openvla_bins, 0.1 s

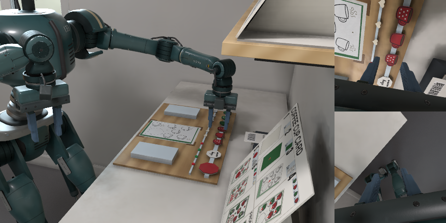R -289 52 792, -4 92 40, -77 22 -60, 45. L 183 48 1188, -3 92 39, 96 14 -24, 45. Base. Camera 588, 3 -92 -39

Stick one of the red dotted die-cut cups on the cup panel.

128 128 128 128 128 128 104 128 128 128 128 128 128 104 130 126 127
